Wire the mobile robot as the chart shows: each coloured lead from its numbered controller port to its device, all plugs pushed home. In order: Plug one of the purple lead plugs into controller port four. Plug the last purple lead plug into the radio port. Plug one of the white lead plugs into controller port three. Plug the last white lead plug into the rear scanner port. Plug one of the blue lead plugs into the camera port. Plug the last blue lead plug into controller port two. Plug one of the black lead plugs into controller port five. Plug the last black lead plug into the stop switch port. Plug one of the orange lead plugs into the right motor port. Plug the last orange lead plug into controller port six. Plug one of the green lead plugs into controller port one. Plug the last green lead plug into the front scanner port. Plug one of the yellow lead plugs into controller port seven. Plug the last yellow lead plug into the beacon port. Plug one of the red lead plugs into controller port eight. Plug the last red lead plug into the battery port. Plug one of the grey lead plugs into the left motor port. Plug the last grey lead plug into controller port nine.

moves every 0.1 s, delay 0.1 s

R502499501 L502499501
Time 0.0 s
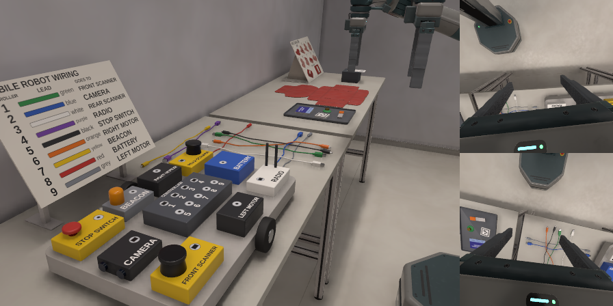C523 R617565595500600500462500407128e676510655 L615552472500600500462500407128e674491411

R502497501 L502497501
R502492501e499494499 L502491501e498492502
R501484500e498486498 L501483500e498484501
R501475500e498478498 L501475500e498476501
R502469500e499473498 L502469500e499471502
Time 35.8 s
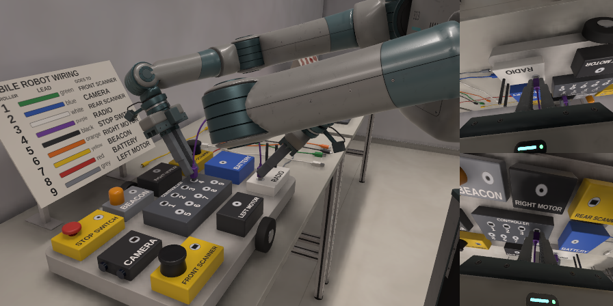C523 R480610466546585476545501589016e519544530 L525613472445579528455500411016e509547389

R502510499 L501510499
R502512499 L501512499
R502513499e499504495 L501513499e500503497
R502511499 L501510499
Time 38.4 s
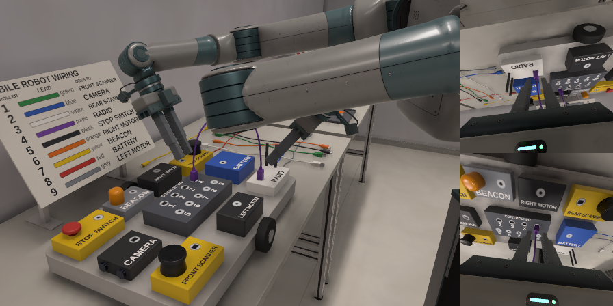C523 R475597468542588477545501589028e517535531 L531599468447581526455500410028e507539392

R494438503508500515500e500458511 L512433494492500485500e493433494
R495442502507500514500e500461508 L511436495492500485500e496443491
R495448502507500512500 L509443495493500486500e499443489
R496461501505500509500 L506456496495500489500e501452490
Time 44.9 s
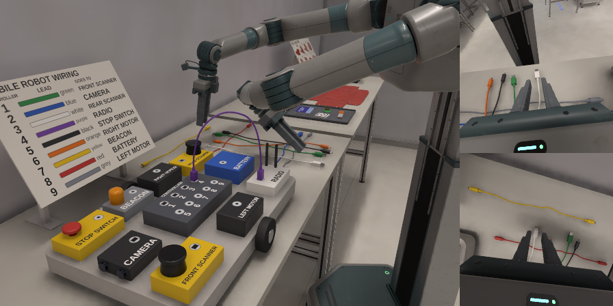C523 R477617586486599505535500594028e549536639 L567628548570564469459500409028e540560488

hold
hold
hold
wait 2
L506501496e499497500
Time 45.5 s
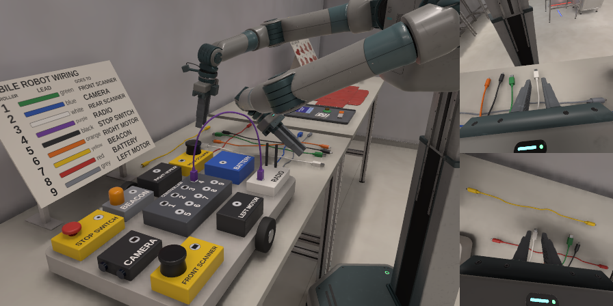C523 R476618587484599506534500594028e549538640 L568630547572562468459500409028e542563490

L511503494e498496497
L520506490500501500500e496495493
L525508488e497500490
L526510487
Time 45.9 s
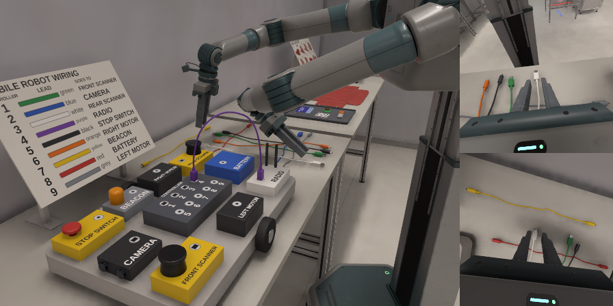C523 R476618587484599506534500594028e549537640 L570631546572562468459500409028e541561489

L522511488
L516512491
L511512494
L506510497
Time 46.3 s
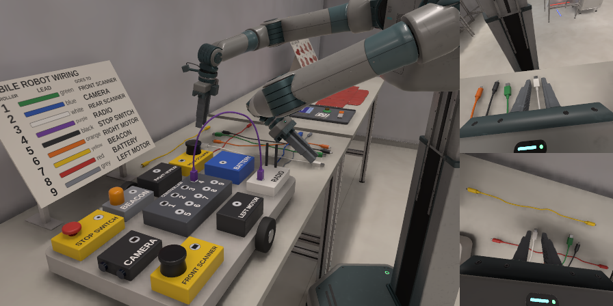C523 R476618587484599506534500594028e549537640 L578634542571562467458500409028e541563485

L503507498
hold
hold
hold
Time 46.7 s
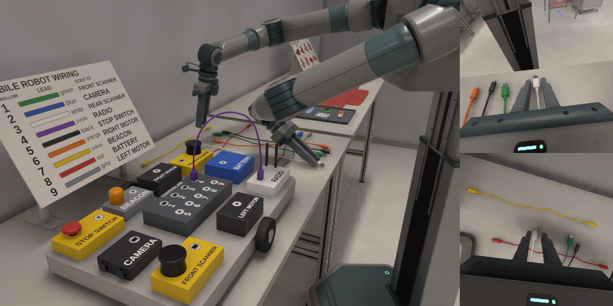C523 R476618587484599506534500594028e549537640 L579637542572562467459500409028e542565485

L501499499500501500472
hold
hold
hold
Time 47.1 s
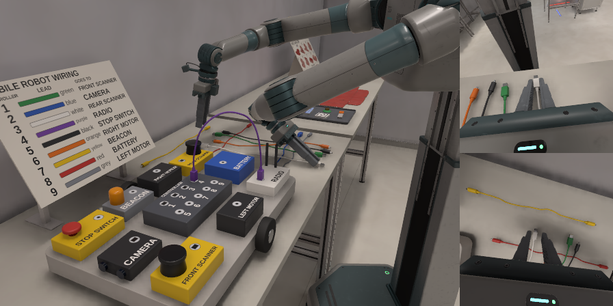C523 R476618587484599506534500594028e549537640 L579637542571562467458500409016e543565485

R502499498500500501500 L501498499501500501500
R503500498501500502500 L501497499502500503500
R505501498502500505500 L500494500503500506500
R506503497503500508500 L499490500505500510500
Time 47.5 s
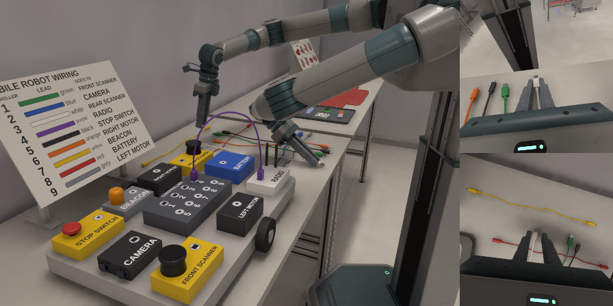C523 R476619587483598506534500594028e549538640 L579637542570563467458500409016e542565485

R509504496504500511500 L498488500507499514500
R510506495505500514500 L497487500508499517500
R511507495506500516500 L497488501509500519500
R512507495507500519500 L496489501510500520500e487474485
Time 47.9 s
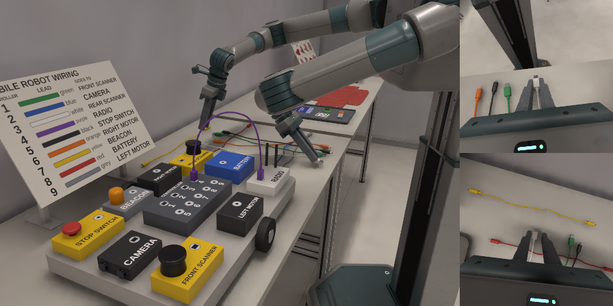C523 R479621586470595511534500594028e551539643 L578634542559576473458500409016e538560479

R512507495507500520500 L496491502510500521500
R512507495508500521500e506517500 L496493502510500521500
R511506495508500520500e505518498 L496494502510500520500
R511506494508500521500e504521494 L496494501510500520500
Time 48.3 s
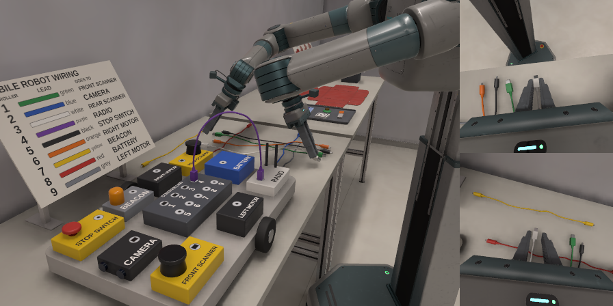C523 R482623585449584519534500594028e555544645 L577631543538591482458499409016e534551474

R511506494507500521500 L495494501510500520500
R512507494508500521500 L496494501510500520500
R512507495508500521500 L496494502510500521500
R512506495508500521500 L496494502510500521500
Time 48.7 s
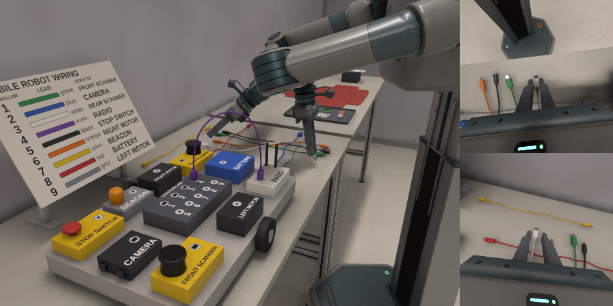C523 R486626583429565526534500594028e557554642 L574629544512599494458500409016e532545472

R511506495507500520500 L496494502509500520500
R511506495507500518500 L496494502508500518500
R509505496506500515500 L497495501507500515500
R507502497504500512500 L498496501505500511500
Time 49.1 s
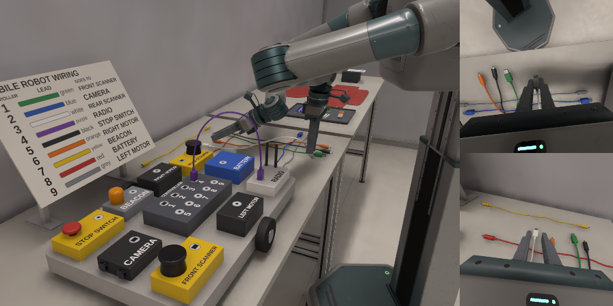C523 R489628582418549530534500594028e558561639 L573628544492600503458500409016e532544473

R504501497 L499497500504500507500
hold
R501500499501500501500
R501499499
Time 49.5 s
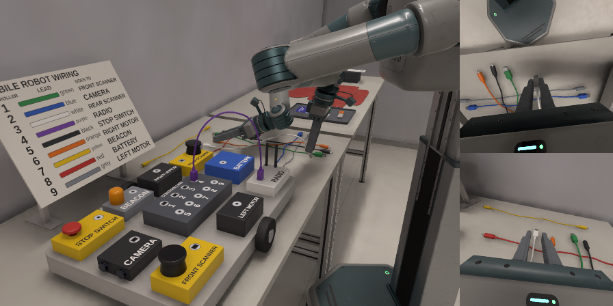C523 R491629581414541531534501594028e560566636 L572627545484598508458500409016e532545474

hold
hold
R495501501500501500500
R488504504500502500500
R479508507500503500500
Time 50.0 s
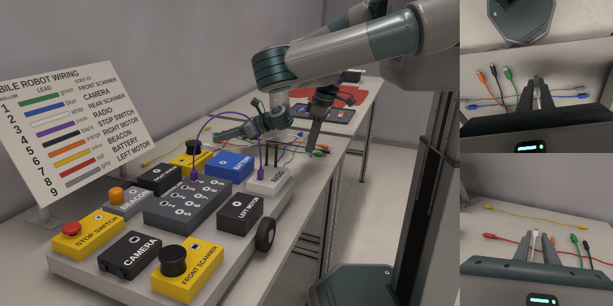C523 R490629581414541531534500594028e559566636 L572627545484598507458500409016e532545474

R474512509500503500500
R477514508
R484515505500502500500
R493512502e497503493
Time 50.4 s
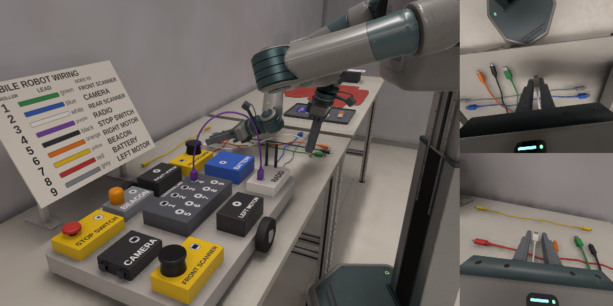C523 R482633584415541534538500593028e559567634 L572627545484598507458500409016e532545474

R498508500
hold
hold
hold
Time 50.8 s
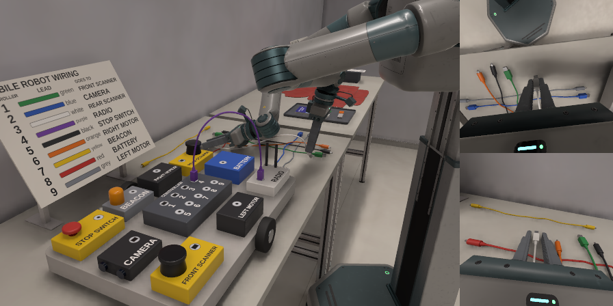C523 R480637585416541535539500592028e558568632 L572627545484598507458500409016e532545474

R501499499500500500472
hold
hold
hold
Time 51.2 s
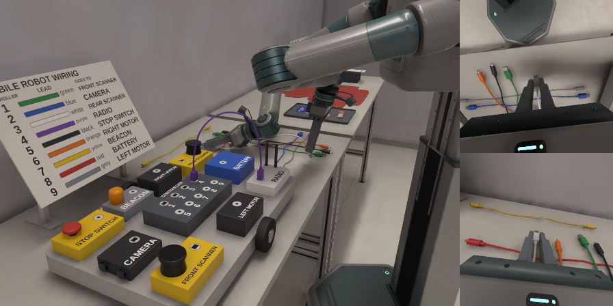C523 R480637585416541535539500592016e558568632 L572627545484598507458500409016e532545474

R501498499
R502495499500499498500 L500499499500500501500
R503491499499500496500 L499497500500500502500
R505483499497500492500 L497494500501500503500
R508476499494501487500 L494490501502500504500e498491500
R509468500493501483500 L489485502503500505500e496485498
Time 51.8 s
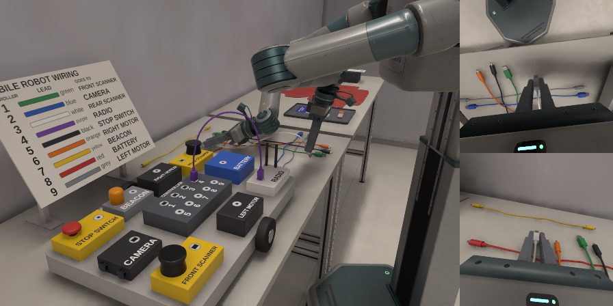C523 R481634585418546534538500592016e557563635 L571626545482598508458500409016e532544475

R510462500491500480500 L483479503503500506500
R509460503491500478500 L476472504503500507500
R508460505490500477500 L470467504503500507500
R507460507490500477500 L466463505503501507500
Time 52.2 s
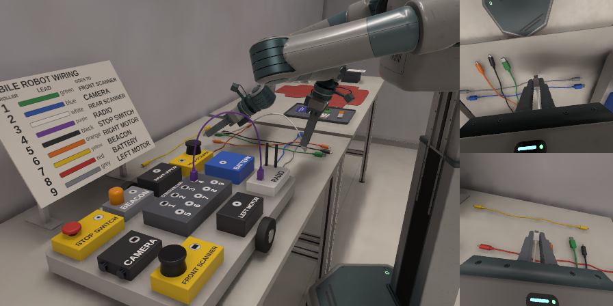C523 R484624585429564530539500592016e556554642 L566620546477597511458500409016e531539474

R506460509490501477500 L464461505503501507500
R505460509491501477500 L463460505503500508500e494465486
R505460509491501477500 L463460505504500508500e496465486
R505460509490500477500 L463460506504500508500e496464485
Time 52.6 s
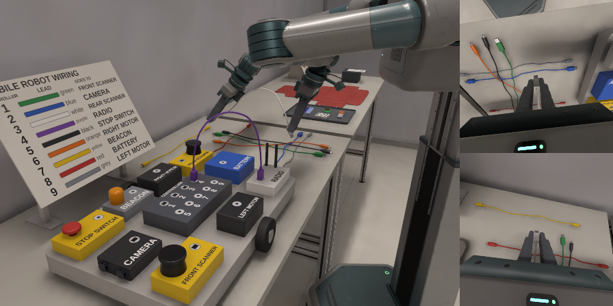C523 R486609589452585521539499592016e556536650 L553606548468594514458499409016e528525469

R506459509490500477500 L463460506504500507500
R506459509490500477500 L463460505503500507500
R506459509490501478500 L463460505503500507500
R506460508490501478500 L462460506503500507500
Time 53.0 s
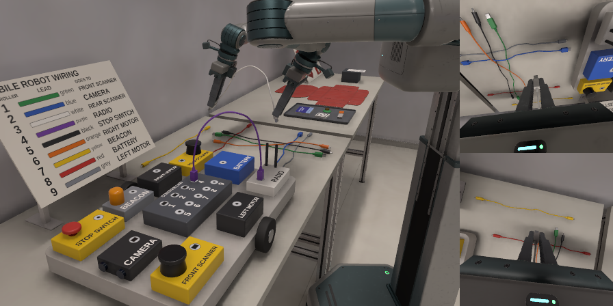C523 R487598592473596512539499592016e556529652 L541595550461590518458500409016e528516466

R507459509490501478500 L460460506504500507500
R508458509490501478500 L457461506504501507500e502476483
R510457510490502478500 L454461506504501508500e503476485
R511457510490502478500 L452462507504501508500e503478486
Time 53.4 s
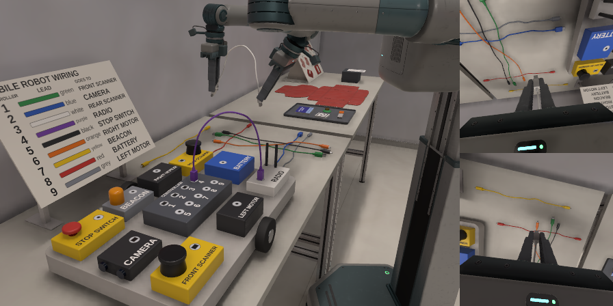C523 R489585596499600501540500592016e554522651 L528582552455587521457500409016e528508461

R511457509490502478500 L453462507503501508500
R510460509491502479500e486479481 L456465507503501507500e502489491
R509464508492502482500e487476481 L461469506503500506500e502488492
R508472505494501487500e491478486 L470476504503500505500
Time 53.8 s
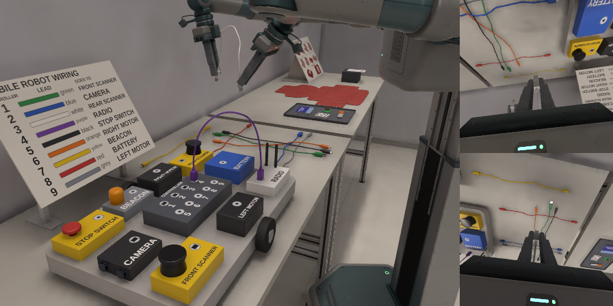C523 R492571599524596489542500591016e551516647 L512569555448582524456499410016e529500457

R506480503496501491500e493485488 L480483502
L491490501
R503495500 L497495500
hold
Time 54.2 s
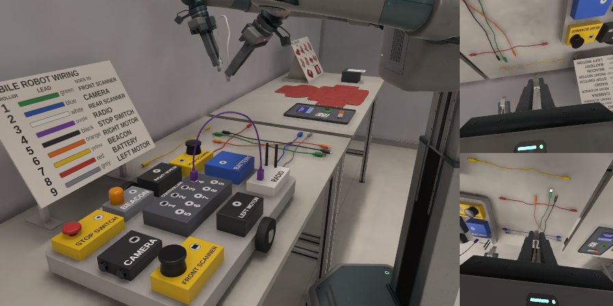C523 R493563601536592482544500590016e549510644 L503563556444579526456499410016e530497455

hold
hold
hold
B501505500
